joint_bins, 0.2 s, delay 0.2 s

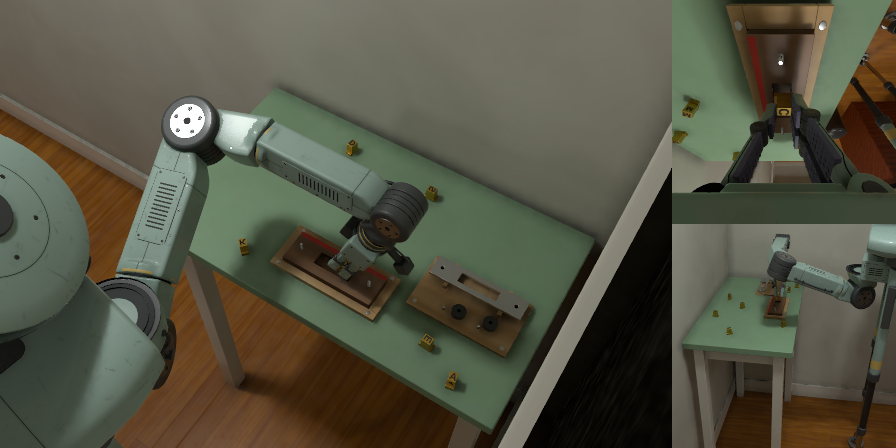R joints -34 110 83 113 69 111 1, 606 -96 72, -7 39 -92, -99 -16 0, 17. Torso joints 610. Base. Camera 104 -564 1195, 40 39 -83, 68 -73 -2

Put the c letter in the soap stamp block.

130 127 130 127 129 127 128 23 128 128 128 128
